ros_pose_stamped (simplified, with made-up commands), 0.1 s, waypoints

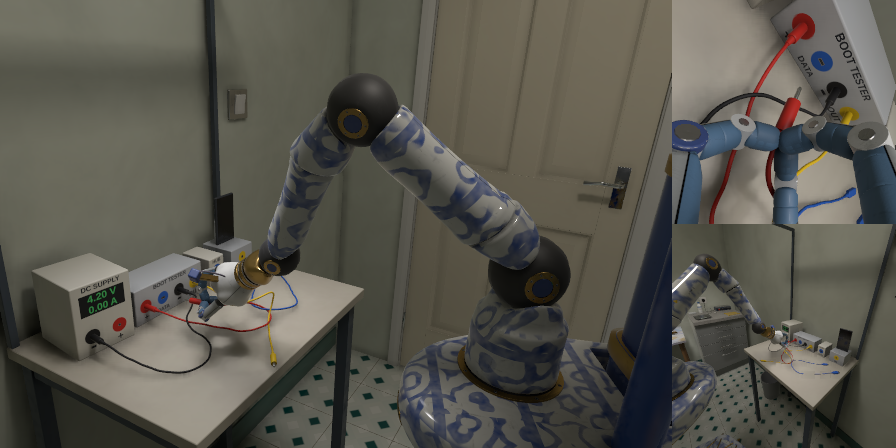R 631 -189 71, 70 -34 -63, -10 -92 39, 1, tips 0 -12 132, 5 1 131, -6 6 133. Base. Camera 287 668 564, 8 -94 -33, -99 -11 5
pose: {position: {x: 0.6307, y: -0.1893, z: 0.0713}, orientation: {x: 0.901, y: 0.030, z: 0.383, w: 0.201}}
gripper: {position: 0.0009}
thumb: {thumb_x: 0.0000, thumb_y: -0.0117, thumb_z: 0.1324}
index: {index_x: 0.0051, index_y: 0.0011, index_z: 0.1311}
middle: {middle_x: -0.0064, middle_y: 0.0055, middle_z: 0.1329}
base: {forward: 0.0000, left: 0.0000, turn_left: 0.000}

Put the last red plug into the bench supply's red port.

pose: {position: {x: 0.6647, y: -0.1400, z: 0.0673}, orientation: {x: 0.916, y: -0.005, z: 0.347, w: 0.200}}
gripper: {position: 0.0000}
thumb: {thumb_x: 0.0000, thumb_y: -0.0037, thumb_z: 0.1274}
index: {index_x: -0.0038, index_y: -0.0019, index_z: 0.1250}
middle: {middle_x: 0.0034, middle_y: -0.0017, middle_z: 0.1247}
base: {forward: 0.0002, left: 0.0000, turn_left: 0.000}
